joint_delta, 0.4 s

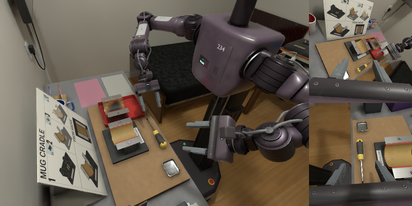R joints 72 64 -86 127 -49 7 -119, 369 -54 156, 1 67 -75, 100 -1 0, 72. L joints 108 108 -93 131 -53 33 -74, 405 260 324, 41 -71 -57, -54 -70 47, 60. Torso joints 782. Base. Camera 666 485 735, -37 -64 -67, -90 44 8

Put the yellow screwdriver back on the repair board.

R536561535523459571510509 L500498500499500499500500 B500500500
